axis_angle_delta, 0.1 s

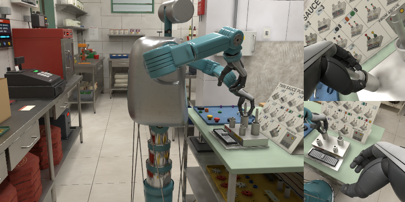R 258 -323 334, -35 43 -83, 94 13 -33, 40, tips 15 19 125, 21 74 125, 4 74 125. L 460 -5 128, 1 0 -100, -99 -13 -1, 21, tips 14 -27 124, 24 -61 125, 6 -64 125. Base. Camera -53 -1414 529, 1 97 -23, 100 -1 0

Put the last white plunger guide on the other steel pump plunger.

right position: 0.0 0.0 0.0; gripper: 4.0; thumb: 0.0 0.0 0.0; index: 0.0 -0.1 0.0; middle: 0.0 0.0 -0.1
left position: 0.0 0.0 -0.4; rotation: -0.74 -0.62 0.24 0.1; gripper: 0.6; thumb: 0.0 -0.9 -0.2; index: 0.0 0.2 -0.1; middle: 0.0 0.6 -0.2
base: 0.0 0.0 0.0
